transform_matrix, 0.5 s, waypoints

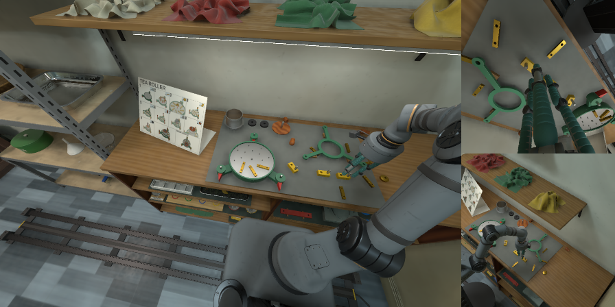R 433 -268 89, 0 1 -100, -100 4 0, 30. Base. Camera 12 182 675, 58 11 -81, 18 -98 0
matrix: -0.042 -0.999 -0.004 0.433 -0.999 0.042 0.006 -0.268 -0.006 0.004 -1.000 0.089; gripper: 0.030
base: 0.000 0.000 0.000

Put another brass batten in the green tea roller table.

matrix: -0.086 -0.996 0.000 0.448 -0.996 0.086 -0.001 -0.390 0.001 0.000 -1.000 0.076
